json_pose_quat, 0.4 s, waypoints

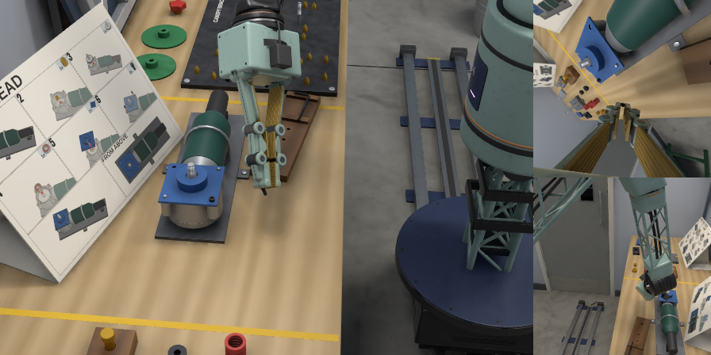R 566 524 111, -12 72 -69, -69 -56 -46, 8. Camera 485 1420 889, 7 -75 -66, -100 -9 0
{"arm": {"position": [0.566, 0.524, 0.111], "rotation": [0.342, -0.860, 0.322, 0.201], "gripper": 0.008}}

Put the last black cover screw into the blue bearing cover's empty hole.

{"arm": {"position": [0.598, 0.515, 0.143], "rotation": [0.343, -0.928, 0.086, 0.115], "gripper": 0.000}}
